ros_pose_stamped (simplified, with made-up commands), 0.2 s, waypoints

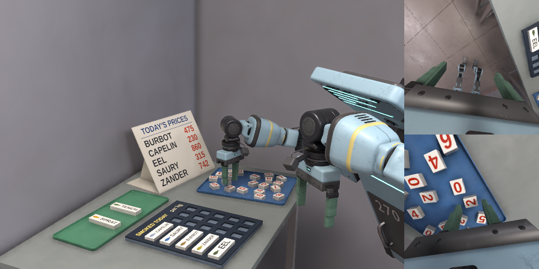R 342 -643 52, 0 0 -100, 88 47 0, 46. L 428 62 249, 0 0 -100, 0 -100 0, 110. Base. Camera 1025 956 741, -32 -90 -28, -94 33 0
right_pose: {position: {x: 0.3419, y: -0.6426, z: 0.0519}, orientation: {x: 0.515, y: 0.857, z: 0.002, w: 0.000}}
right_gripper: {position: 0.0460}
left_pose: {position: {x: 0.4278, y: 0.0617, z: 0.2490}, orientation: {x: 1.000, y: 0.000, z: 0.000, w: 0.000}}
left_gripper: {position: 0.1100}
base: {forward: 0.0000, left: 0.0000, turn_left: 0.000}

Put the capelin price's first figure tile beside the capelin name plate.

right_pose: {position: {x: 0.3423, y: -0.6445, z: 0.0486}, orientation: {x: 0.515, y: 0.857, z: 0.000, w: 0.001}}
base: {forward: 0.0005, left: -0.0004, turn_left: 0.000}
